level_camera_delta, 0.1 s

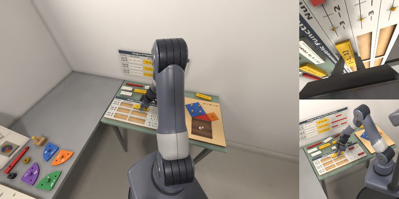R -58 683 514, -42 90 11, -26 0 -97, 33. Base. Camera 719, 0 76 65, 100 0 0

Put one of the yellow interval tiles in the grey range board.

R500501500500500500515 B500500500
